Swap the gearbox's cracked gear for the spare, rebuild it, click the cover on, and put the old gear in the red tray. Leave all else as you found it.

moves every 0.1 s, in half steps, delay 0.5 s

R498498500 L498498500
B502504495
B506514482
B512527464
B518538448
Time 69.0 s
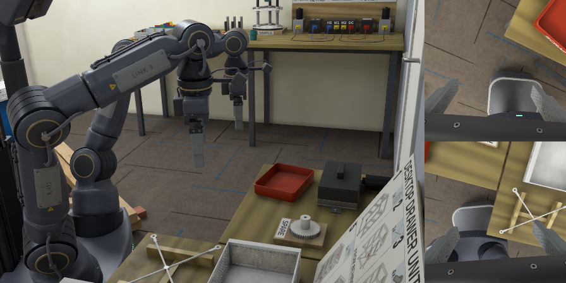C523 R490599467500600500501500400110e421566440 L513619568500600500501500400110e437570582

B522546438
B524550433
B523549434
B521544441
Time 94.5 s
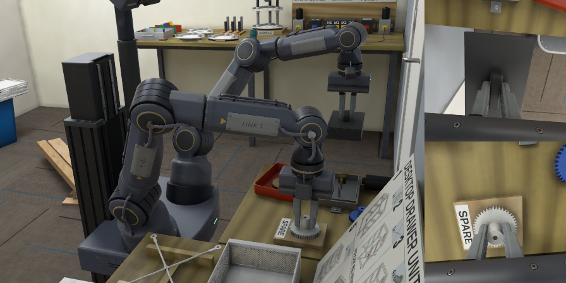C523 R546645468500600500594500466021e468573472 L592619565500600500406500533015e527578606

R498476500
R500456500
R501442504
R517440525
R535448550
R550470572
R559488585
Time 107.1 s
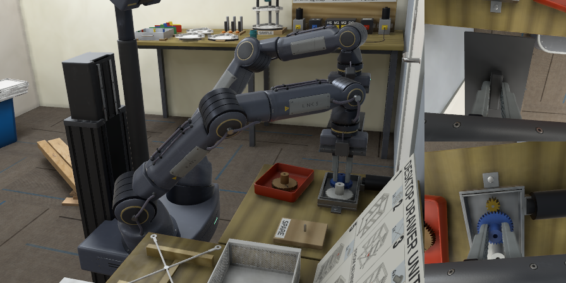C523 R577644517500600500594500467018e502586494 L592619565500600500406500533015e527578606

hold
hold
hold
hold
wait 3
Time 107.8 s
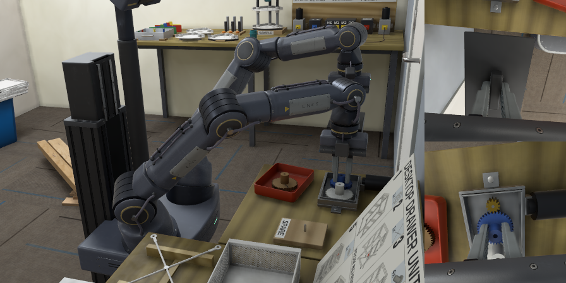C523 R577644517500600500594500467023e502586494 L592619565500600500406500533015e527578606

R498490500
R498476500
R496456499
R493438494500500500509
R482428473
R469430449500502500522 L499498498
R457452425 L495498488
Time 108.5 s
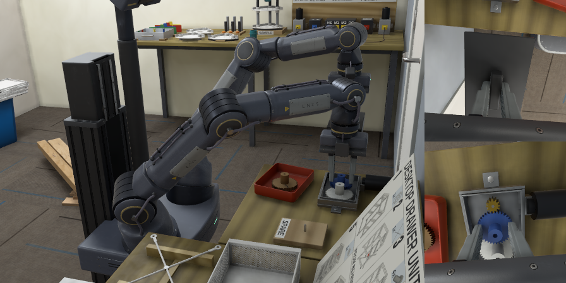C523 R577643517500600500594500467037e502586494 L592619565500600500406500533015e527578606

R450474411500500500524 L491498477
R446488404 L484498457
R447490406500500500513 L479496437
R444490404 L470496412
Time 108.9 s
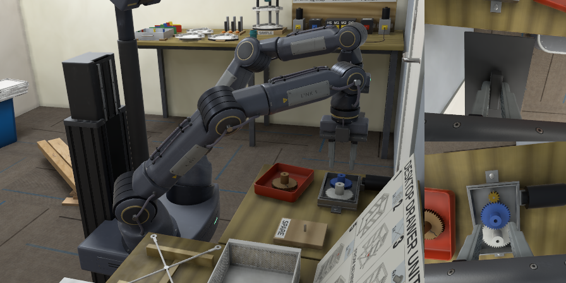C523 R576632515500600500594500467037e501585495 L592619565500600500406500533015e527578606

R445490406500500500513 L467498401
R447490406 L466500397
R449490409500500500508 L465498392
R454490420 L465498392
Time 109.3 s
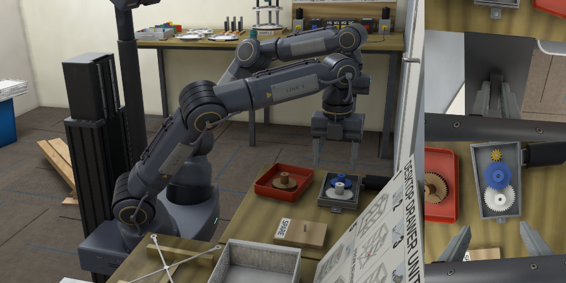C523 R567625498500600500594500467073e490579485 L590619561500600500406500533015e527578604

R461492435500500502503 L465500394
R474494456 L469514408500500498500
R483496475 L477532428
R492498490 L484550455
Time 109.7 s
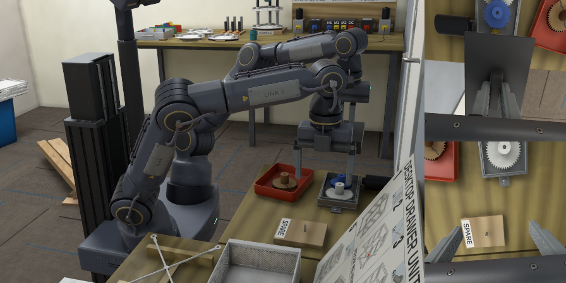C523 R556623477501600500594500467099e477575477 L584619541500600500406500533015e529580592

L493556480
R500498502 L497546497e513502516
L498530501
L498512501
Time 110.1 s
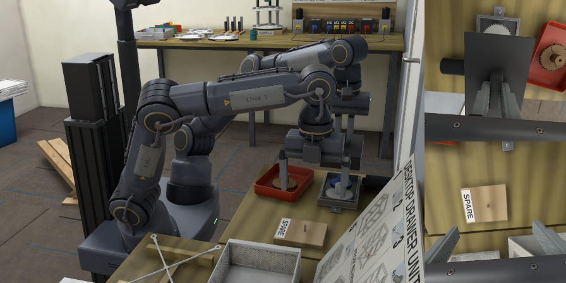C523 R548622463500600500594500467109e471574473 L578620519500600501406500533015e529585576

L498502501
hold
hold
hold
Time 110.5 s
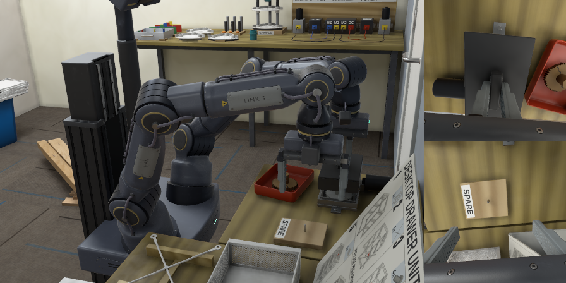C523 R547622462500600500594500467109e470574473 L576631512501600501406500533015e530587574

hold
L501498504
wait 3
L500504502
L500512502
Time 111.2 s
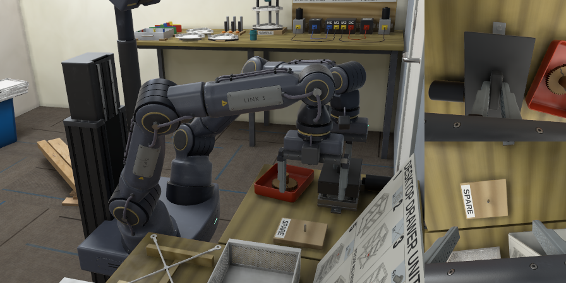C523 R547622462500600500594500467109e470574473 L576633512501600501406501533015e530587575

L499518504
L497516503
L498516501
L498516500500500500500
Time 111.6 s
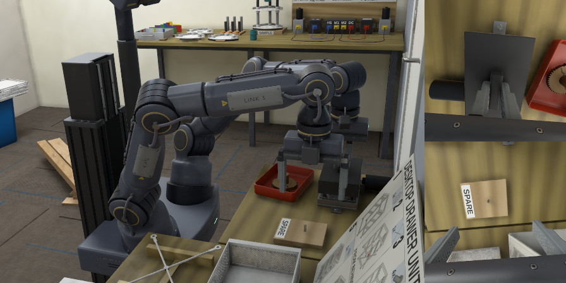C523 R547622462500600500594500467109e470574473 L576633513501600501406501533015e530587575

L498522500
L500526502
L500530502
L500536502
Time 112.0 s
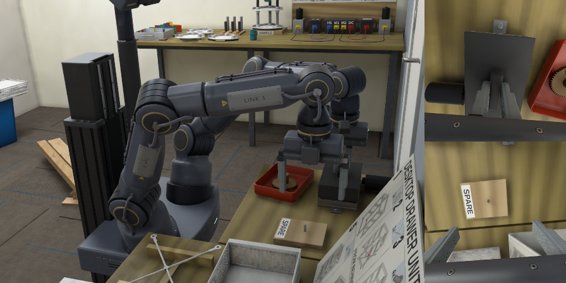C523 R547622462500600500594500467109e470574473 L576636513501600500406501533015e531586577

hold
hold
L500530502
L500524502
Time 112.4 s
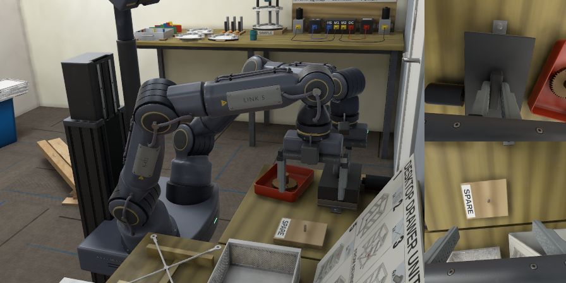C523 R547622462500600500594500467109e470574473 L576637513501600500406501533015e531586577

L500514502
L500504502
L500498502
L499494504
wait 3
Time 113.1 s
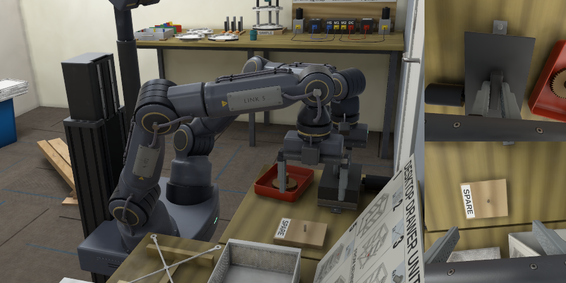C523 R547622462500600500594500467109e471574473 L576637513501600500406501533015e531587577

L498498501500500500500
hold
hold
hold
L500498502500500500530
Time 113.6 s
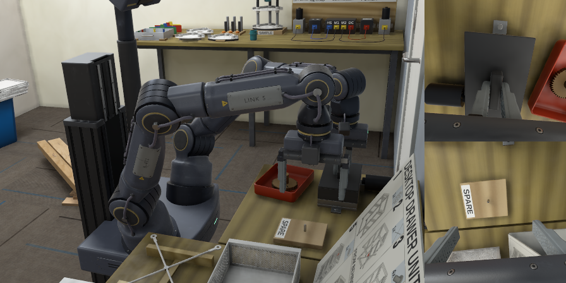C523 R547622462500600500594500467109e470574473 L576637513501600500406501533015e531586577

hold
hold
hold
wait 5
L498490501
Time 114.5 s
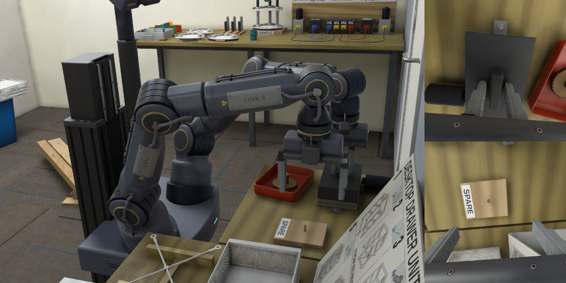C523 R547622462500600500594500467109e470574473 L576636513501600500406501533034e531586577

L497480503
L497464503
L499448504500500500515
L494434515
L489428534500500500540
L484432558500500500540
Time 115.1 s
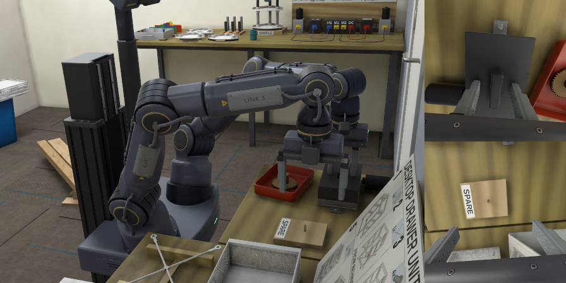C523 R547622462500600500594500467109e470574473 L576636513501600500406501533045e531587576

L479446575500500500540
L479462575500500500538
L481470561500500500529
L485480542
